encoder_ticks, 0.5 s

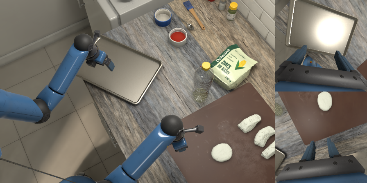R joints -14 29 81 -4 -101 -156, 623 -93 165, 17 -2 -99, -19 -98 -1, 40. L joints 23 14 103 1 -104 -167, 519 399 160, 22 8 -97, 58 -81 7, 94. Torso joints 845. Camera 338 -456 1487, 17 43 -88, 88 -47 -7
1887,2382,2965,2006,900,274,40,2311,2206,3223,2058,870,152,94,845

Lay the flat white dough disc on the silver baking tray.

1903,2327,2943,1938,1147,265,40,2402,2128,3292,2050,1074,163,94,845
